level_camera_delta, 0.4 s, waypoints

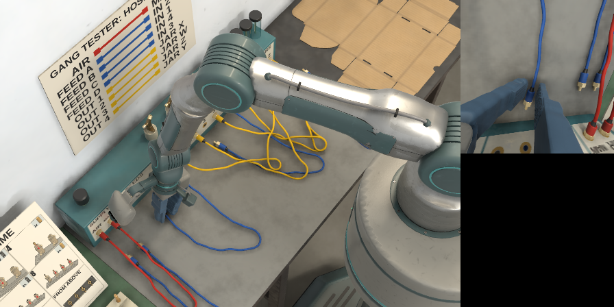R -215 1489 688, -18 97 -15, -75 -24 -62, 19. Camera 1502, -3 87 50, 100 3 0

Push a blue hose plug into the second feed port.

R499505500500500501500
